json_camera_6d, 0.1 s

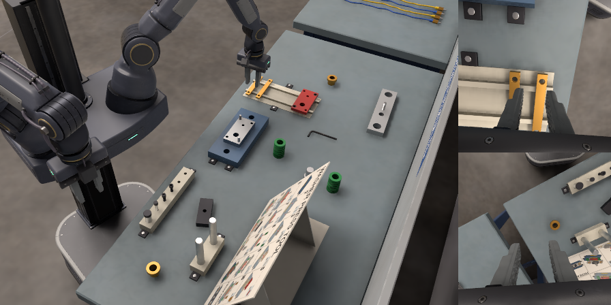R -305 84 1031, 0 67 74, 77 -48 43, 35. L 86 -259 1730, 0 68 73, -88 -35 32, 28. Base. Camera 1165, 0 -68 -74
{"right": {"position": [-0.305, 0.084, 1.031], "rotation": [-0.644, -0.564, 0.517, 0.765, -0.476, 0.433], "gripper": 0.035}, "left": {"position": [0.086, -0.259, 1.730], "rotation": [-0.473, 0.645, -0.600, -0.881, -0.347, 0.321], "gripper": 0.028}, "base": [0.000, 0.000, 0.000]}

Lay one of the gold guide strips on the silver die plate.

{"right": {"position": [-0.305, 0.084, 1.031], "rotation": [-0.644, -0.564, 0.517, 0.765, -0.476, 0.433], "gripper": 0.035}, "left": {"position": [0.093, -0.278, 1.756], "rotation": [-0.473, 0.649, -0.596, -0.881, -0.347, 0.321], "gripper": 0.028}, "base": [0.000, 0.000, 0.000]}
